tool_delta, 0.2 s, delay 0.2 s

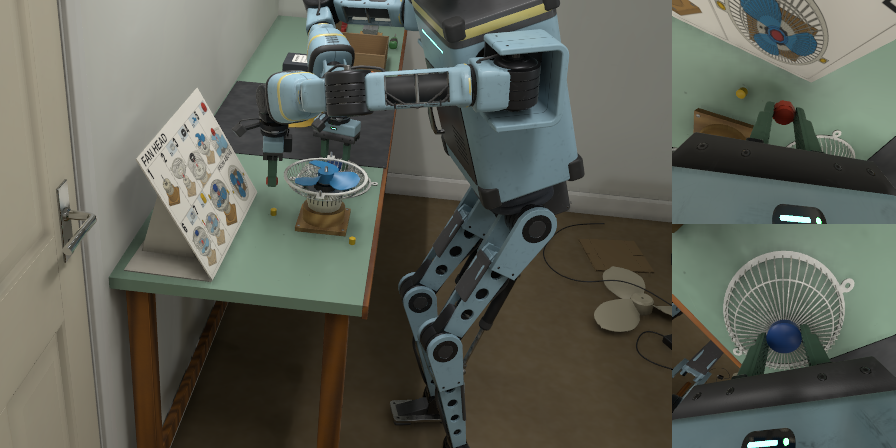R 52 937 2027, 0 100 1, -93 0 37, 45. L -102 928 1900, -1 100 0, -5 0 100, 28. Base. Camera 991, 3 48 88, 100 -6 0

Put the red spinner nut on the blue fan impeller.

R500500500500500500490 L472478414500500452472
